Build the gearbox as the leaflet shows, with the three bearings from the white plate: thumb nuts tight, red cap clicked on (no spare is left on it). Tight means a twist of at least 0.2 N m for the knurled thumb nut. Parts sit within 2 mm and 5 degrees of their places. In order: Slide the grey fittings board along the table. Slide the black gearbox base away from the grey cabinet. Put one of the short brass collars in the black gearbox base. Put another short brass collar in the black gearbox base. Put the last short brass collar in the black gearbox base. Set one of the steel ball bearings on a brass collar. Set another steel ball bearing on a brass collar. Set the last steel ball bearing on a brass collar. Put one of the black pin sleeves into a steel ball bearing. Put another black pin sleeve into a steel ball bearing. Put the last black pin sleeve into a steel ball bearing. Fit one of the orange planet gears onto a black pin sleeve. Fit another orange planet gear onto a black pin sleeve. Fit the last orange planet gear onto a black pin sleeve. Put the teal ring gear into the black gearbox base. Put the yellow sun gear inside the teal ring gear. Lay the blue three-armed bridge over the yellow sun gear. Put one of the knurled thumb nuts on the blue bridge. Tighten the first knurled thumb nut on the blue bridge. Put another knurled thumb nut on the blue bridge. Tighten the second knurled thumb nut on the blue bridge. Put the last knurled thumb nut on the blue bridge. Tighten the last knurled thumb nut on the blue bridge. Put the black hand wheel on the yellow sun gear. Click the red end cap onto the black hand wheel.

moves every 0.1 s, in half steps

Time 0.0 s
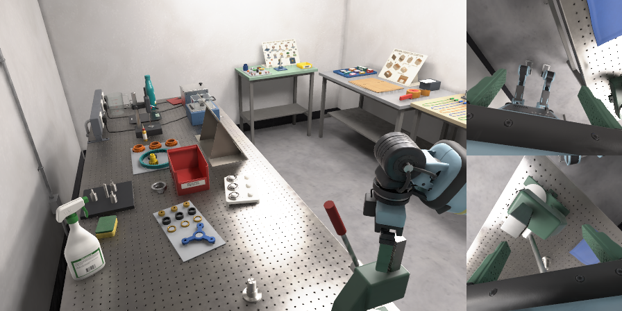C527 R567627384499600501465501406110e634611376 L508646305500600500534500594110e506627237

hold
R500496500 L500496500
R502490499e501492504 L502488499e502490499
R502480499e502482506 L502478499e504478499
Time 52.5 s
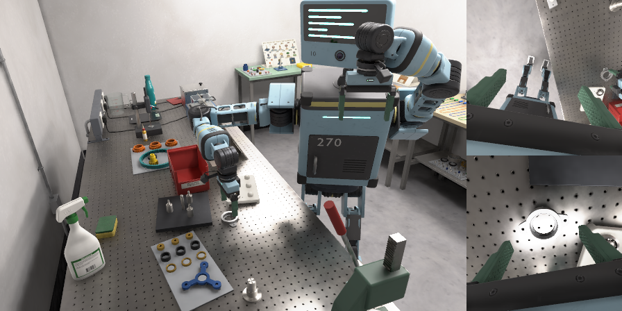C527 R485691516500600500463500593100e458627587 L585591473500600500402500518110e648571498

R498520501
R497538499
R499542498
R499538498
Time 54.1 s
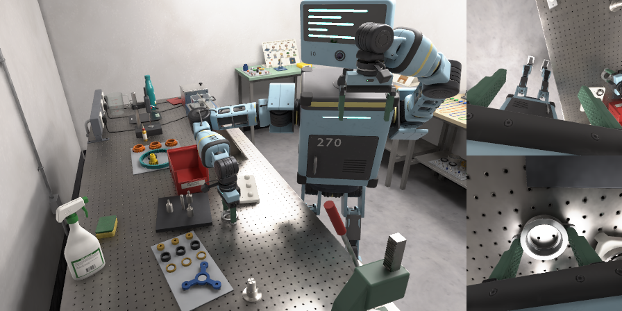C527 R484699515500600500463500593067e458630585 L585591472500600500402500518110e648572498

R497416499
R492404501
R465412504
R436432506
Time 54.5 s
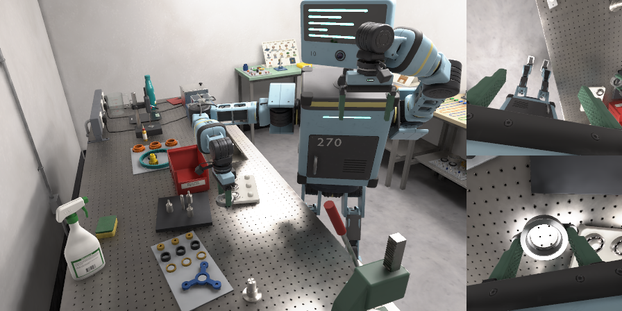C527 R479680516500600500463500593067e458625589 L585591473500600500402500518110e648571498

R412462510
R399486514
R396496524500500500500
R396496530
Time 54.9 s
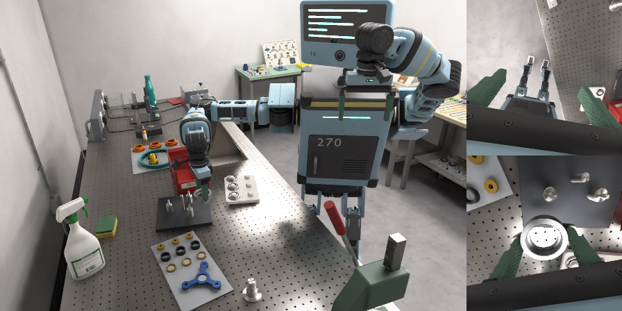C527 R457676520500600500463500593067e458622596 L585591473500600500402500518110e648572498

R398494536e504492528
R401492537500500500500e501498521
R401492539
R401490539
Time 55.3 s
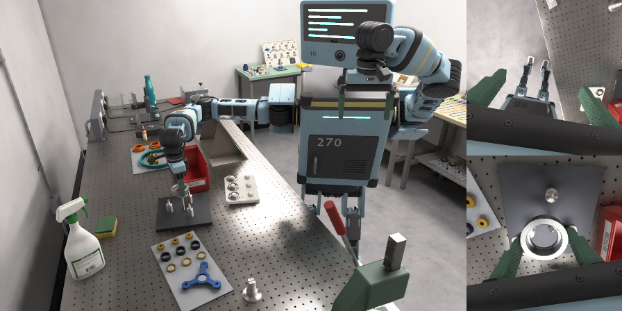C527 R435675528501600500463500593067e459620601 L585590473500600500402500518110e648571498

R407500548
R409500555
R420504569
R433508581
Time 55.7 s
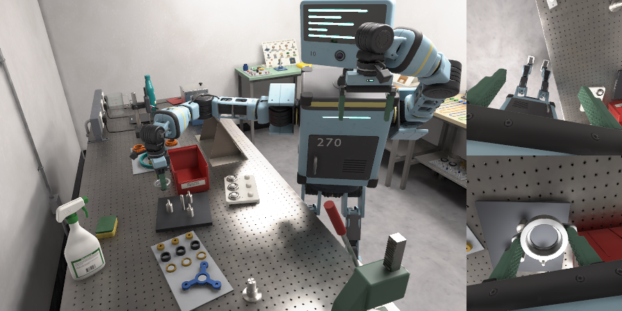C527 R416675542500600500463500593067e460619603 L585591472500600500402500518110e648571498

R450512592e510490541
R461516599500500500500e515490548
R468518601e517488549
R471520599
